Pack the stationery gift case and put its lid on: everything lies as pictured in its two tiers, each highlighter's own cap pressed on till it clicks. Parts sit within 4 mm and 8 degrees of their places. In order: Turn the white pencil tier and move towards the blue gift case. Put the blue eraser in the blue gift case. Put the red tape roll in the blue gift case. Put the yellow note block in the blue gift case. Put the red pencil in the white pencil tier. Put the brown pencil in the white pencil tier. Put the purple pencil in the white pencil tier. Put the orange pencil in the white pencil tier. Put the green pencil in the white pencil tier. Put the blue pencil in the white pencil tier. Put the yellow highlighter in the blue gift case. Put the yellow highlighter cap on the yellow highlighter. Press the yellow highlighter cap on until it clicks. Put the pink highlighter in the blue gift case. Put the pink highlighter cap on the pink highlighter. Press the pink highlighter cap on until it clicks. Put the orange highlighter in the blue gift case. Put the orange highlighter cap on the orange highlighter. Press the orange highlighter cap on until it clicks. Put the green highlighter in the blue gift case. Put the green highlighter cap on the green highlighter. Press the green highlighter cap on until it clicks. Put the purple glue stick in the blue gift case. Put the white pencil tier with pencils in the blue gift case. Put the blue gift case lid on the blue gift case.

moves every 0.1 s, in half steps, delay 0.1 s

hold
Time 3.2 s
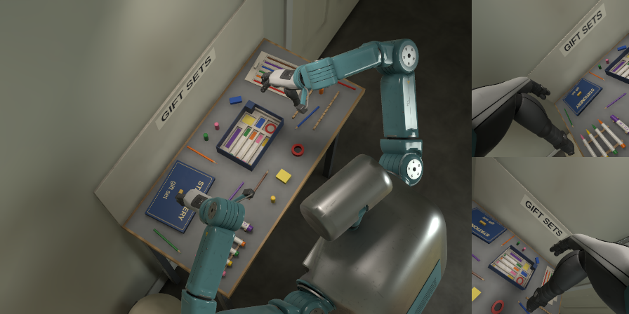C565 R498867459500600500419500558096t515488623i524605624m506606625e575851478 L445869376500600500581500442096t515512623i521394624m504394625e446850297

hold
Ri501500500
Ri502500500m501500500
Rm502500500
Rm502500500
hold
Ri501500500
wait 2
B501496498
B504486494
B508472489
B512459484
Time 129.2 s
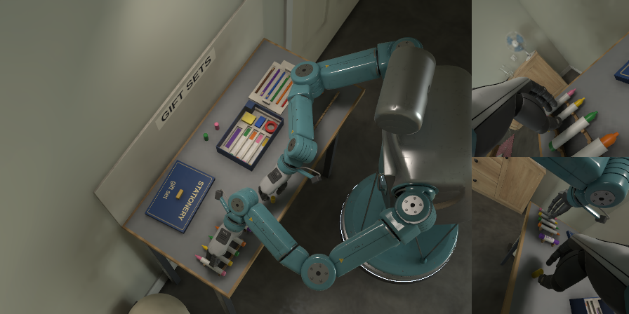C565 R490937412500600500412500452013t515527624i516566625m507543574e519907495 L449939367493599489553514583021t515471624i524435625m507436625e520905345

hold
R500512500 L498508501
R500522500501500502500 L498516501
R500526500 L498520501
R499522498 L500520500500502500500
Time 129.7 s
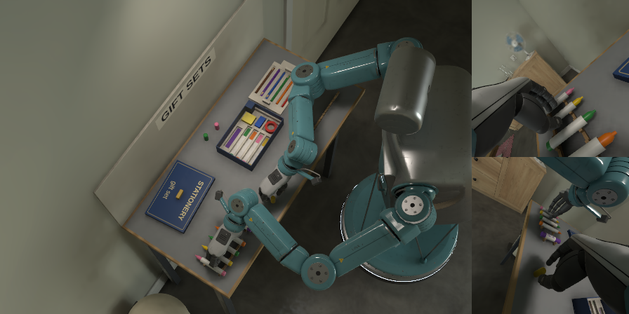C565 R490940412500600500412500452013t515527624i516566625m507543574e519908495 L449942367493599488553514583021t515471624i524435625m507436625e520906345

R499520498 L500516500
R500518500 L500512500
R500512500 L500508500
R500506500 L500506500
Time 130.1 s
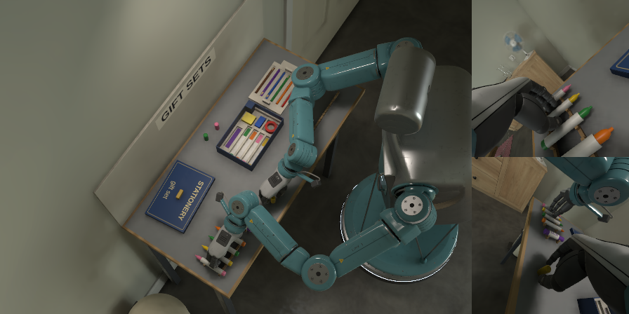C565 R490944412500600500412500452013t515527624i516566625m507543574e520910496 L449945367493599489554514583021t515471624i524435625m507436625e521908345

R500504500
hold
hold
hold
Rt500504500i500496500 Lt500496500i500504500m500504500
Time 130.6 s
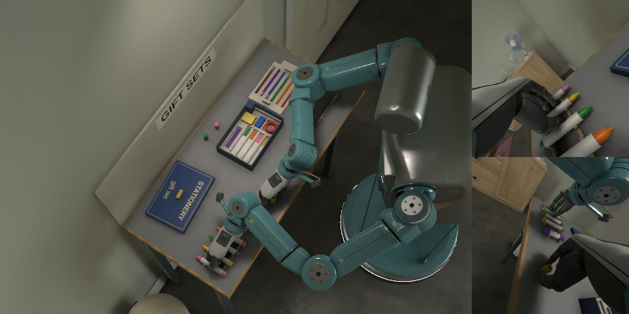C565 R490945412500600500412500452013t515527624i516566625m507543574e520911496 L449945367493599489554514583020t515471624i524435625m507436625e521908345

hold
Rt500504500i500495500 Lt500496500i500505500m500505500
Rt500504500i500495500 Lt500496500i500505500m500505500
Ri500495500 Lt500501500i500505500m500505500
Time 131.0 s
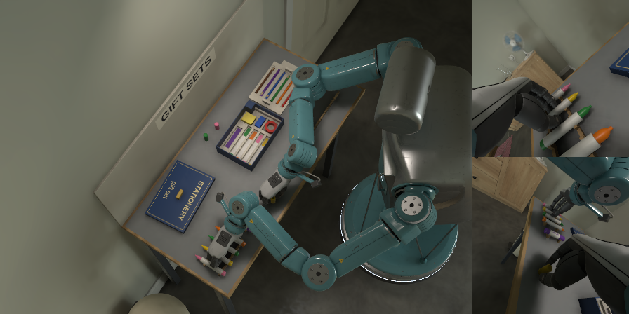C565 R490945412500600500412500452007t515531624i516562625m507543574e520911496 L449945367493599489554514583013t515468624i524439625m507439625e521908345

Rt500503500i501495500 Lt500498499i500501499m500501499
Rt500501499i500497499 Lt501491498i499503499m499503498
Rt500507498i501492497m500500498 Lt501485495i499505498m499505497
Rt501513496i502487495m500500497 Lt502484495i499506498m499506497
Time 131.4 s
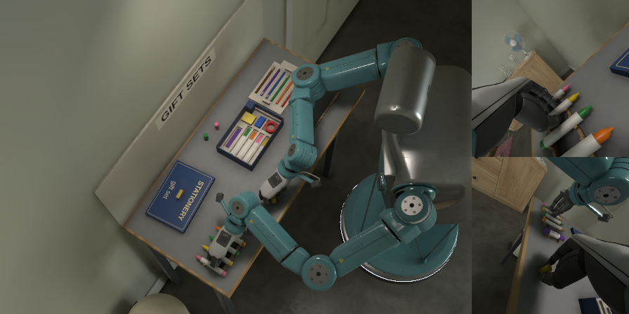C565 R490945412500600500412500452004t515532624i516558625m507543574e520911496 L449945367493599489554514583011t515466624i524440625m506441625e521908345

Rt501516495i502487495 Li498508497m500508497
Ri502487495m500500497 L500492500
Rt502515495m500500497 L500476500
Ri502486495m500500497 L502456506502502503500e497478495
